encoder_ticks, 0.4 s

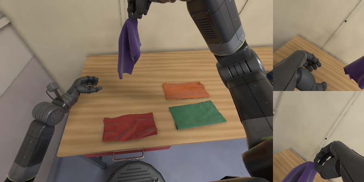R joints 85 24 -43 110 46 -92 50, 517 -41 1248, 38 26 -89, 87 21 44, 0, tips 15 46 121, 22 58 125, 4 57 125, -12 53 121, -28 54 109. L joints 6 29 -9 125 37 -44 77, 480 139 982, 38 -87 -32, -92 -40 1, 43, tips 15 -18 124, 21 -76 126, 4 -76 125, -12 -77 122, -28 -78 110. Torso joints 303. Base. Head -6 49. Camera 85 -7 1389, 63 -7 -77, -10 -99 0
3014,2319,1563,3295,2568,1000,2619,0,15,46,121,22,58,125,4,57,125,-12,53,121,-28,54,109,2116,2381,1949,3465,2466,1543,2921,43,15,-18,124,21,-76,126,4,-76,125,-12,-77,122,-28,-78,110,303,0,0,2048,1983,2601

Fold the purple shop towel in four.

2908,2370,1652,3327,2658,1181,2512,0,17,59,115,21,47,121,4,50,122,-12,53,121,-27,55,109,2123,2424,1938,3440,2559,1589,2883,44,15,-17,124,21,-76,126,4,-76,125,-12,-77,122,-28,-78,110,303,0,0,2048,1983,2601
